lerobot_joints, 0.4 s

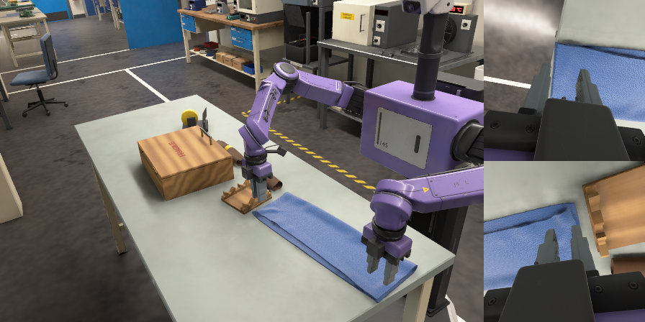R joints 118 31 57 85 -36 -90 67, 562 -161 956, -1 3 -100, 5 -100 -3, 20. L joints 130 52 47 101 -40 -91 67, 510 279 957, 0 -3 -100, 6 -100 3, 35. Torso joints 704. Base. Camera 1082 708 1644, -42 -77 -48, -86 51 -8
{"right_j1.pos": 118.4, "right_j2.pos": 31.3, "right_j3.pos": 57.4, "right_j4.pos": 85.0, "right_j5.pos": -35.7, "right_j6.pos": -90.2, "right_j7.pos": 67.2, "right_grip.pos": 21, "left_j1.pos": 130.1, "left_j2.pos": 52.3, "left_j3.pos": 46.9, "left_j4.pos": 101.1, "left_j5.pos": -40.1, "left_j6.pos": -90.9, "left_j7.pos": 67.3, "left_grip.pos": 37, "t1.pos": 704.1, "forward.pos": 0.0, "left.pos": 0.0, "turn_left.pos": 0.0}

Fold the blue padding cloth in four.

{"right_j1.pos": 117.4, "right_j2.pos": 33.8, "right_j3.pos": 60.2, "right_j4.pos": 89.9, "right_j5.pos": -35.8, "right_j6.pos": -85.3, "right_j7.pos": 66.5, "right_grip.pos": 0, "left_j1.pos": 130.9, "left_j2.pos": 56.3, "left_j3.pos": 47.3, "left_j4.pos": 106.2, "left_j5.pos": -42.1, "left_j6.pos": -90.8, "left_j7.pos": 69.5, "left_grip.pos": 46, "t1.pos": 704.7, "forward.pos": 0.0, "left.pos": 0.0, "turn_left.pos": 0.0}
